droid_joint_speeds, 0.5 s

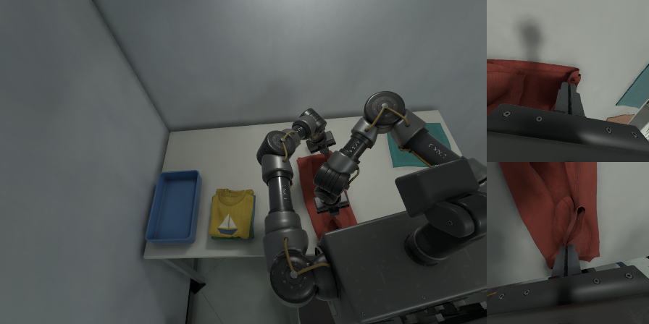R joints 102 -18 -109 114 -72 9 45, 311 22 92, -2 -18 -98, -10 -98 18, 3. L joints 89 -6 -116 57 -47 23 -24, 598 -80 49, -3 -38 -93, -10 -92 38, 2. Torso joints 702. Base. Camera -32 305 1074, 56 -1 -83, -22 -97 -14

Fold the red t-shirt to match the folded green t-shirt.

[-0.12, -0.16, -0.14, -0.30, 0.00, 0.02, -0.13, 0.98, -0.09, 0.13, 0.05, 0.05, 0.13, 0.01, -0.08, 0.98, 0.000, 0.000, 0.000, 0.000]
